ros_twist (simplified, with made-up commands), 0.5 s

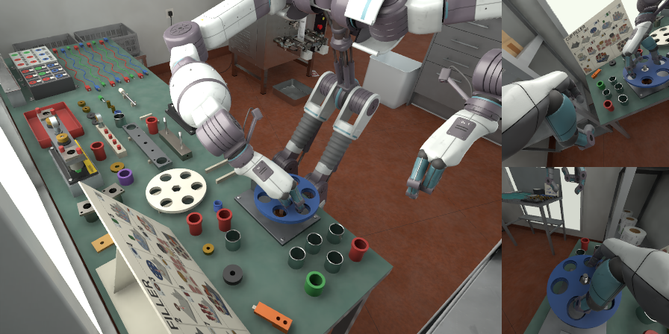R 565 359 81, -46 0 -89, 0 100 0, 52, tips 21 8 153, 21 105 155, 9 56 79. L 416 598 227, 0 1 -100, -100 -9 0, 38, tips 23 -18 143, 22 -99 145, 9 -54 93. Base. Camera 1019 753 710, -48 -57 -67, -78 62 3

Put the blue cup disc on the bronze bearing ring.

right_twist: {linear: {x: 0.000, y: 0.001, z: -0.084}, angular: {x: 0.00, y: 0.00, z: 0.00}}
right_gripper: {position: 0.037}
right_thumb: {thumb_x: 0.000, thumb_y: 0.000, thumb_z: 0.000}
right_index: {index_x: 0.000, index_y: 0.000, index_z: 0.000}
right_middle: {middle_x: 0.000, middle_y: 0.000, middle_z: 0.000}
left_twist: {linear: {x: 0.000, y: 0.000, z: 0.000}, angular: {x: 0.00, y: 0.00, z: 0.00}}
left_gripper: {position: 0.038}
left_thumb: {thumb_x: 0.000, thumb_y: 0.000, thumb_z: 0.000}
left_index: {index_x: 0.000, index_y: 0.000, index_z: 0.000}
left_middle: {middle_x: 0.000, middle_y: 0.000, middle_z: 0.000}
cmd_vel: {linear: {x: 0.000, y: 0.000}, angular: {z: 0.000}}
